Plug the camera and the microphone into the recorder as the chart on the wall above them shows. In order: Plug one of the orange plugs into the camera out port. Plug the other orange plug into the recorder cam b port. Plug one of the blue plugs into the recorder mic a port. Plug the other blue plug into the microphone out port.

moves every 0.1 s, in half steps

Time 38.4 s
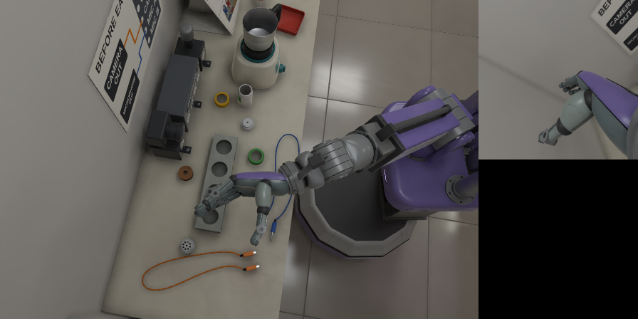C571 R500670277452494413413513547093t515490622i521603619m504605623r487605619l472601598e568686318

R500498503
Rm500499500
Ri498500500m500485501r500493502l500498501
R503498503i496500500m500461494r500464501l501481507
Ri495500500m501443477r501442485l504457503
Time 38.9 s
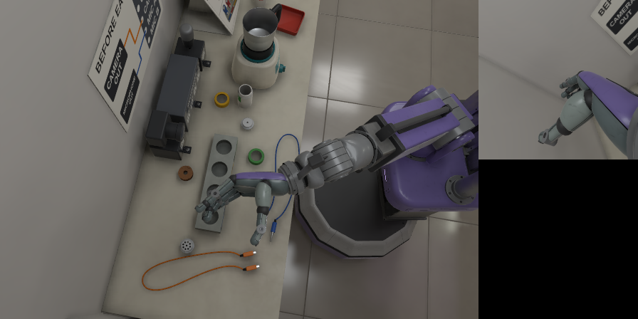C571 R500670277452494413413513547084t515490622i518603619m504576621r487581622l472589604e568686318

Rm502451466r503441464l509441481
Rm502472472r504464462l509454467
Rm501490485r503486474l506477471
Rm501497494r501496489l503494489
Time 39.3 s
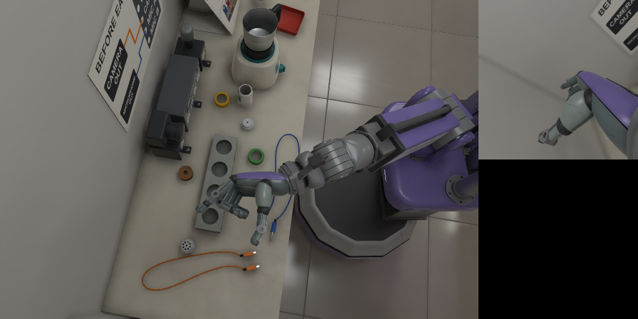C571 R500670277452494413413513547065t515490622i516603619m506537589r491532582l481534574e568686318

Rr500499495l501499498
R500494503l501499498
R500484503e500486497
R500470503r500499498l501500498e500472497
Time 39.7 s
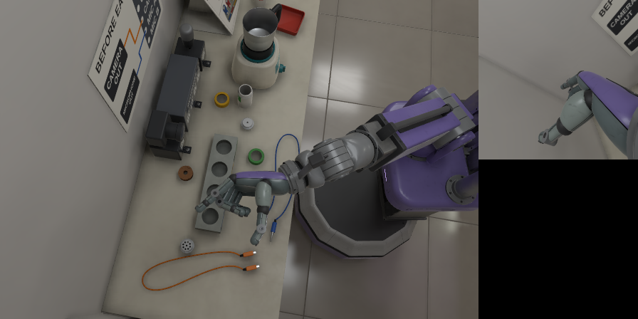C571 R500668277452494413413513547065t515490622i516603619m507536587r491532579l481532572e568685318

R503456503e501458499
R503448503r500500499l501500499e500450500
R501442501e499444499
R500444503e499446499
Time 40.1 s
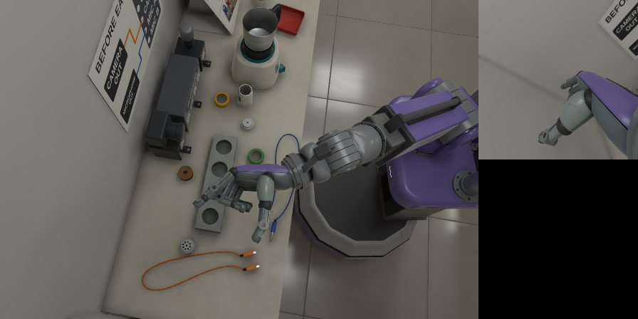C571 R500657277452494413413513547065t515490622i516603619m507536587r491531578l481532571e568675318

R500450503e499452499
R501452504e500454500
R500450503e500452500
R500460503e500460500
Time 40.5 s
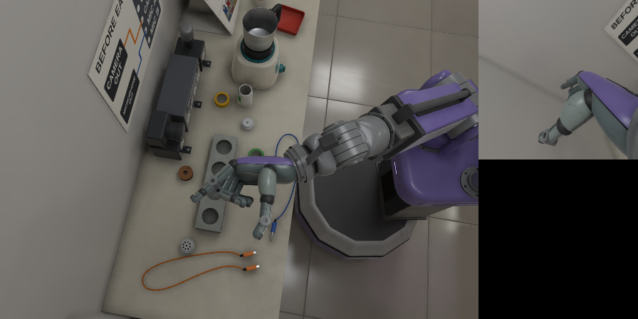C571 R500647277452494413413513547065t515490622i516603619m507536587r491532578l481532571e568664318

R501462501e501462499
R503456503e501460499
R501460504e500462500
R501462504e500464500
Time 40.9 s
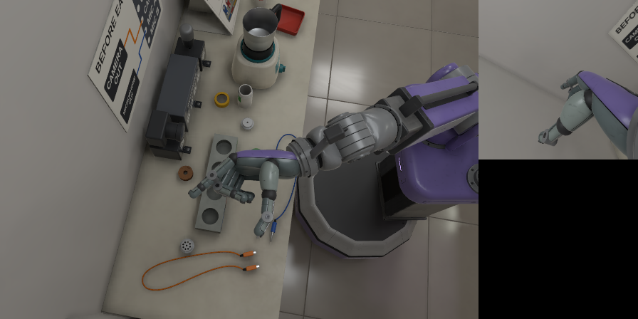C571 R500639277452494413413513547065t515490622i516603619m507536587r491532578l481532571e568657318

R500466503e500466500
R500476503e500476500
hold
hold
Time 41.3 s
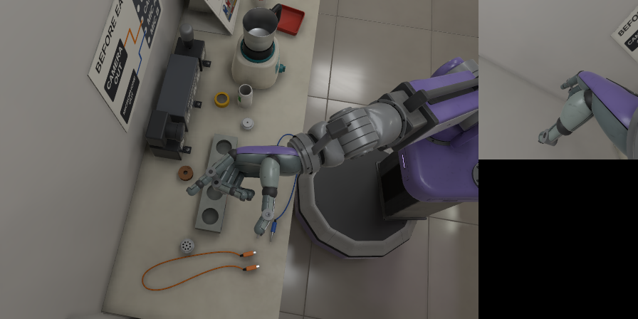C571 R500636277452494413413513547065t515490622i516603619m507536587r491532578l481532571e568652318

R503510503504494501500t500501500i500499500
R503524503510488501500t500505500i500496501
R501542504518482501500t500508500i499493502
R501554504524478504500t500510500i499492502
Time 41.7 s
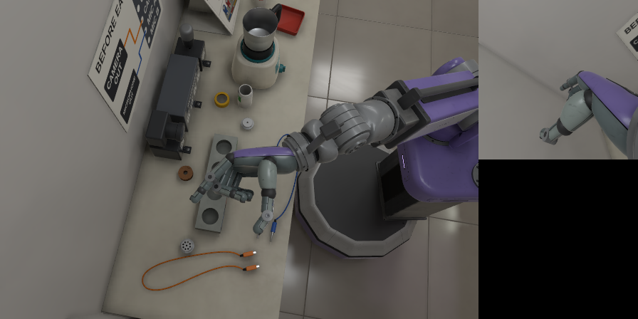C571 R501643277460502408409508540055t515496622i515598620m507536587r491532578l481532571e566655321

R503562503527474504500t500510500i500494502
R501564501525472503500t500511500i500493502
R500566503524472504500t500511500i500493502
R500566503524470507500t500509500i500491501
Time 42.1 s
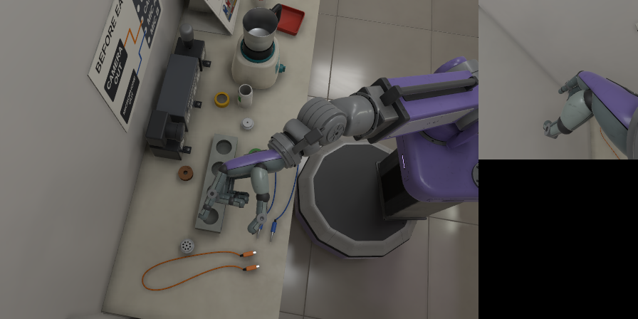C571 R501655277476516404403500525040t515508622i515590622m507536587r491532578l481532571e561662327

R501568501523470508500t500507500i500490501
R500566500521468507500t500505500i500490501
R500568500520468508500t500504500i500489500
R499568501518468507500t500504500i500490500
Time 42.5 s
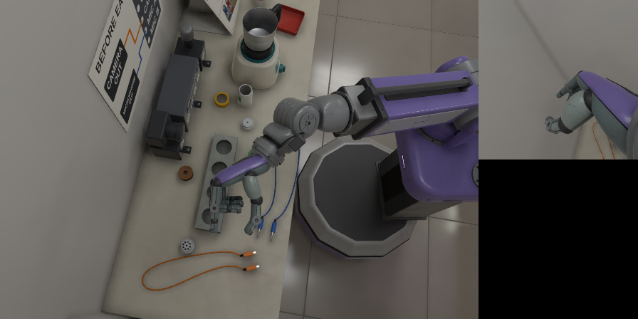C571 R502672276498531405400492499024t515516622i515575623m507536587r491532578l481532571e554670332

R499570501518468507500t500505500
R500570503517466508500t500507500i500496500
R500570503516466510500t500507500
R499572501514466508500t500502499i500493499
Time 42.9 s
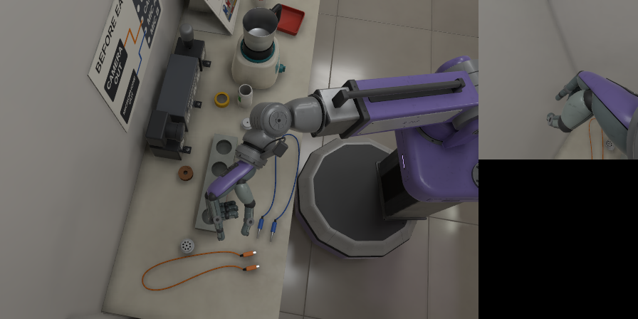C571 R502688276518542411404487475014t515524622i515569623m507536587r491532578l481532571e544679335

R499572501513466507500t501514495i502481496m500499496r500499496l501500497
R499572504513466507500t500502500i500501500m499500500r500500499l501500500
R499572504513466507500m500500501r500500501
R499572501513464507500
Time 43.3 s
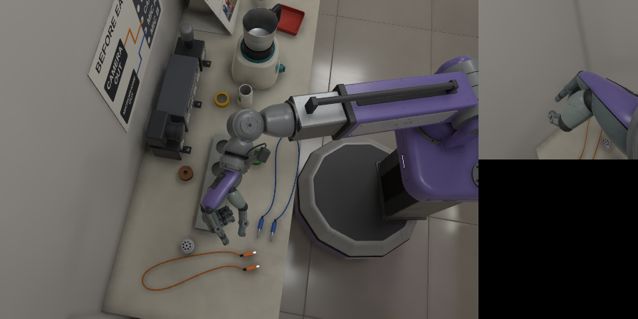C571 R503704276536550421414486451009t515527622i515567623m506536587r491531578l482532570e533688336

R499574501511464508500
R499574501510464507500
R500574500510464507500
R500572500510464507500
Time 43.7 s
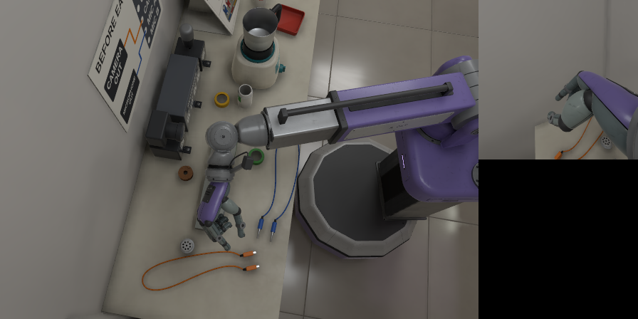C571 R503720276552558437430486430011t515526622i515569623m507536587r491531578l482532571e521698335

R500572500510464507500
R500572500509464506500
R500574500509464506500
R500574500507464507500
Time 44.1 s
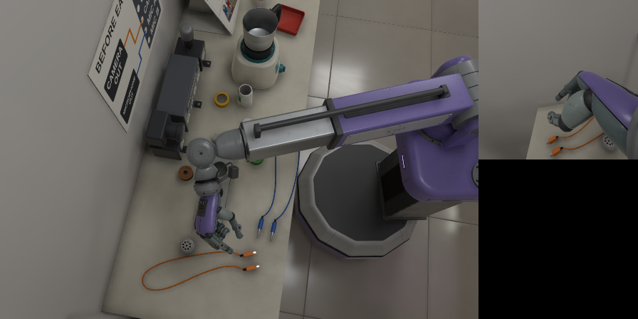C571 R503736277563563455451488414011t515526622i515569623m507536587r491531579l482532571e509708331

R501574499509464508500
R501572499509464508500
R501572499509464506500
R501574499509464506500
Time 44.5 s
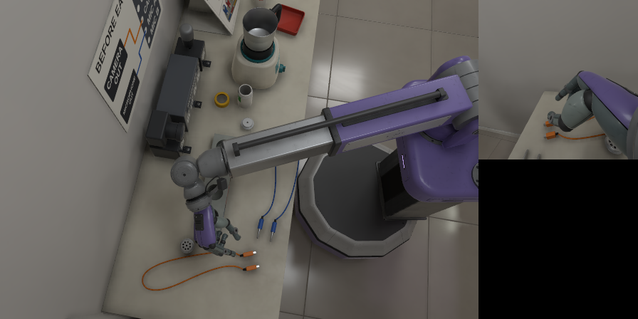C571 R503752277569568476475491403011t515526622i515569623m507536587r491531579l482532571e498719324

R501568499507466507500
R503548500506474506500
R501520501
hold
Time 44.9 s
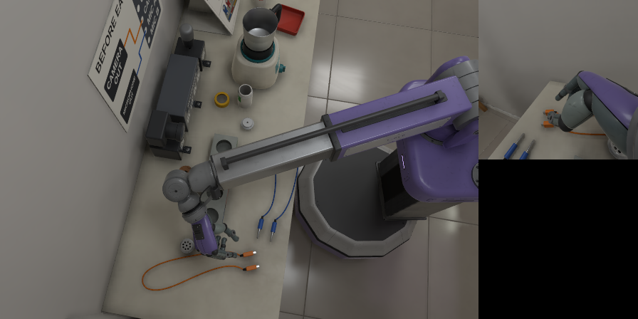C571 R503761277570570489490494401011t515526622i515569623m507536587r491531579l482532571e493727317

hold
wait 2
R503496503
R504494504
hold
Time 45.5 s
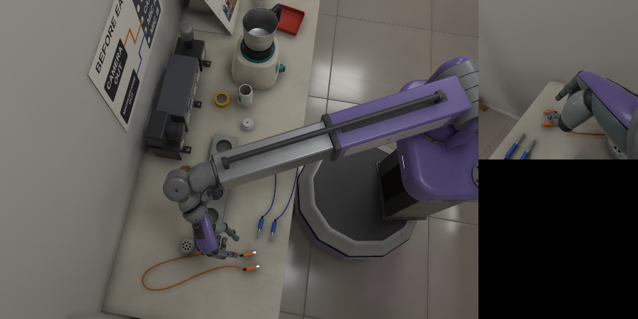C571 R504760277570571488490494401011t515526622i515569623m507536587r491531579l482532571e493726318

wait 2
R503498500
R503498497 B500499500
R503498494 B500497500
R503496494 B501495500
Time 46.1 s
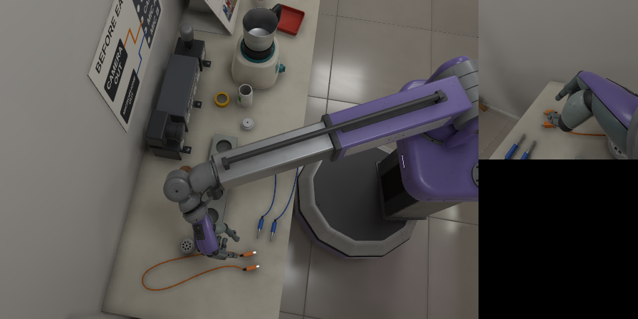C571 R504760277570571489490494401011t515526622i515569623m507536587r491531579l482532571e493726318

R504496490 B501494500
R503498486 B501492500
R504498482 B501491500
R506496483 B501490500
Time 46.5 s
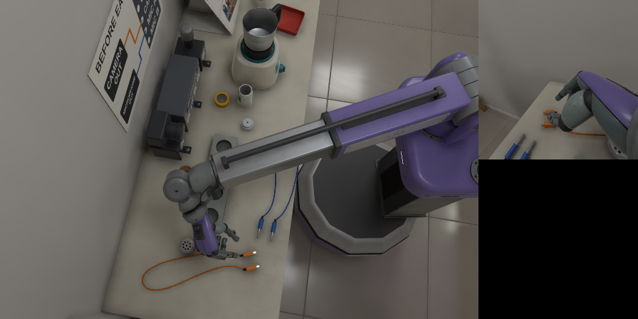C571 R504760277570571489490494401011t515526622i515569623m507536587r491531579l482532571e493726318

R506498477 B502489499
R507498476 B502487499
R506498475 B502486500
R506496472 B502485500
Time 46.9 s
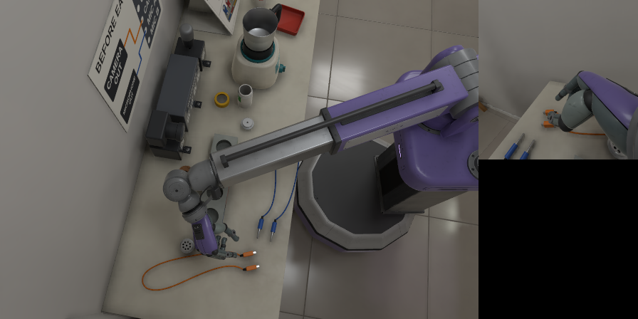C571 R504760277570571489490494401011t515526622i515569623m507536587r491531579l482532571e492726319

R507496470 B502485500
R507498470 B502484499
R507498467 B502483499
R507498467 B502482500
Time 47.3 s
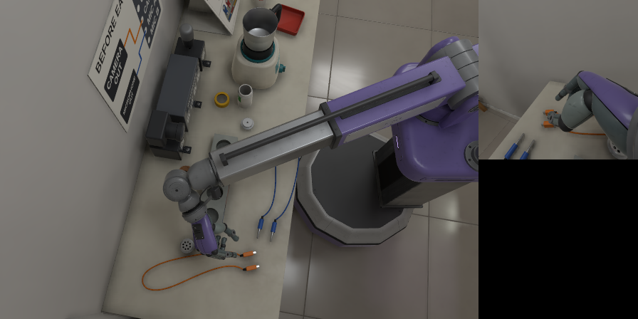C571 R503760277570571488490494401011t515526622i515569623m507536587r491531579l482532571e492726320

R507498467 B502483500
R508496466 B502483500
R508496466 B502483499
R507498467 B502482499
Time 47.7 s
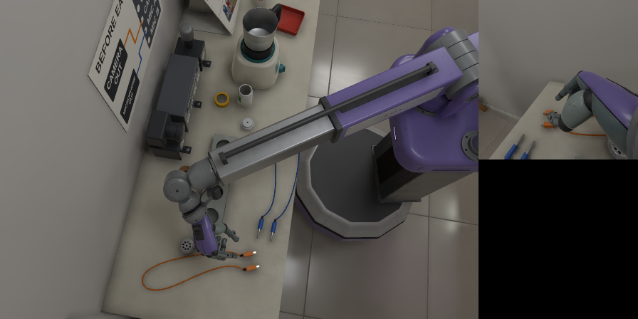C571 R504760276570571489490494401011t515526622i515569623m507536587r491531579l482532571e492726320

R506498469 B502483499
R507498470 B502484500
R507496470 B502485500
R506496472 B502485500
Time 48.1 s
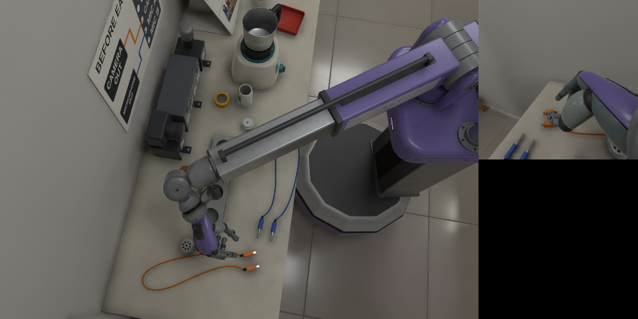C571 R503760277570571488490494401011t515526622i515569623m507536587r491531579l482532571e491726321

R506496475 B502486500
R507498476 B502487500
R507498479 B502489500
R504498482 B501490499
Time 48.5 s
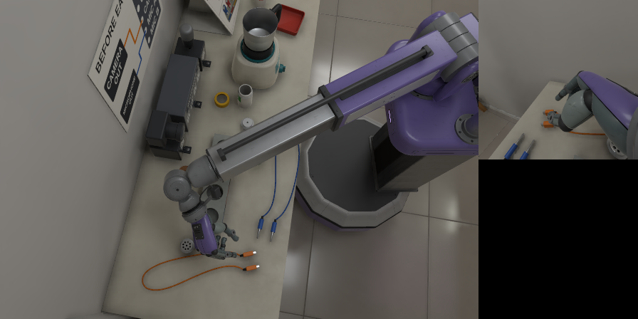C571 R503760277570571488490494401011t515526622i515569623m507536587r491531579l482532571e491726322

R504498484 B501491499
R503496489 B501493500
R503496492 B501494500
R503498492 B500496500
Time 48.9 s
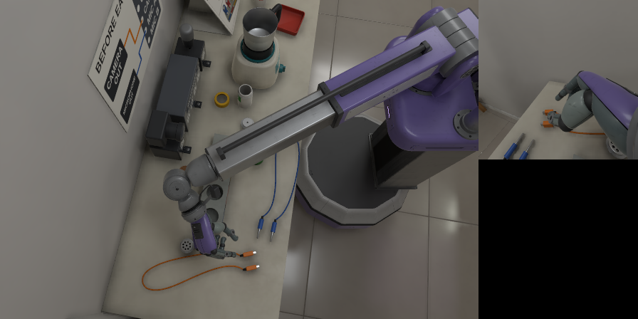C571 R503760277570571488489494401011t515526622i515569623m507536587r491531579l482532571e491726322

B500497500
hold
hold
hold
hold
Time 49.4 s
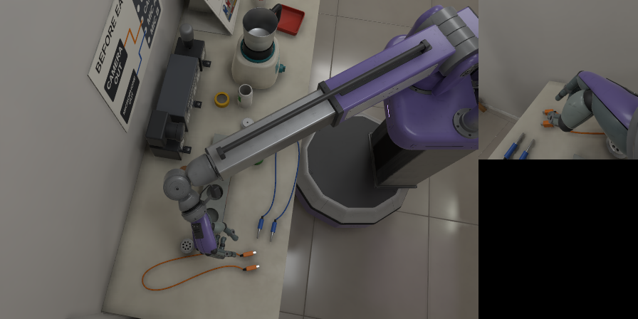C571 R503760277570571488489494401011t515526622i515569623m507536587r491531579l482532571e491726323

R506506503500496506500
R511514503500492511500
R517526503502486518500
R521532504503482523500
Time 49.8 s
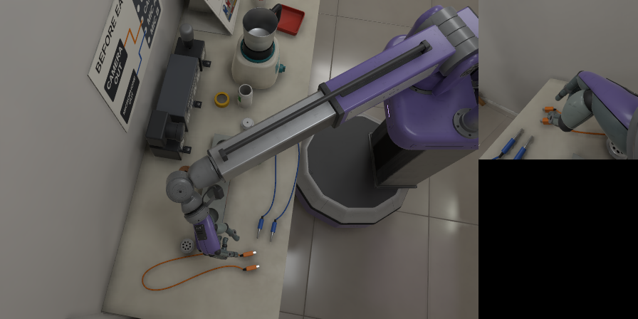C571 R505764277565575492495494400011t515526622i515569623m507536587r491531579l482532571e493727321

R524536504503480525500
R525536503502480527500
R525538503503482528500
R524536504503482528500
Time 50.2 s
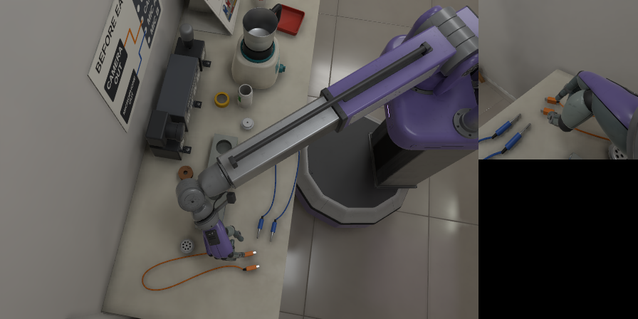C571 R509773278550586502510496401011t515526622i515569623m507536587r491531579l482532571e499729317

R520528506502484524500
R517522503500486520500
R511516503501490516500
R508510503501494510500
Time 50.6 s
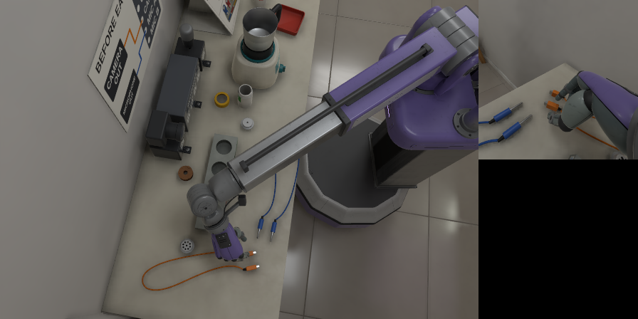C571 R511778279537593507520499402011t515526622i515569623m507536587r491531579l482532571e505730315

hold
hold
hold
R506508491499498501500
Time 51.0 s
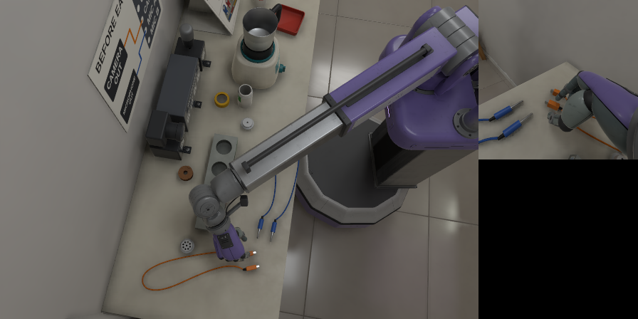C571 R512779279535593508521500402011t515526622i515569623m507536587r491531579l482532571e506730315

R510518482
R508522483500498500500
R504522493
R501522501
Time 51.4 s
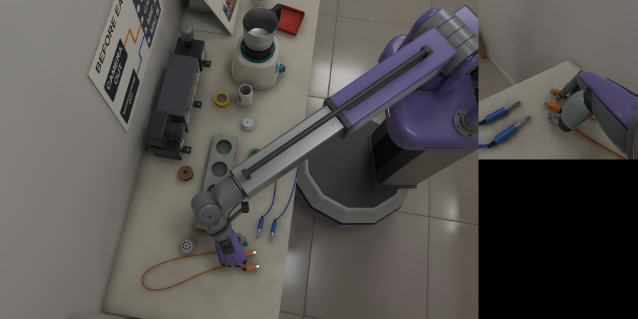C571 R513784276535593508523500403011t515526622i515569623m507536587r491531579l482532571e507734312

R500518506
R499506510
R499496513
R499492516
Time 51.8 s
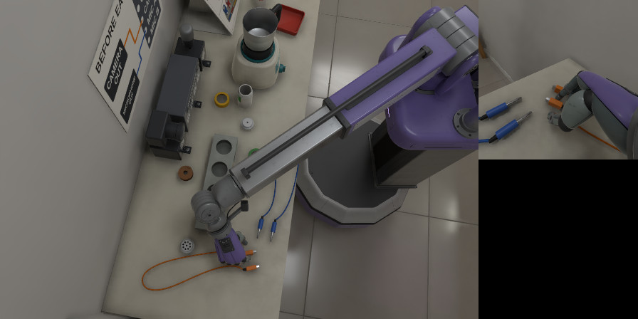C571 R513786277535593508522500403011t515526622i515569623m507536587r491531579l482532571e506736313

R499492516
R499492516
R499494516
R499498516
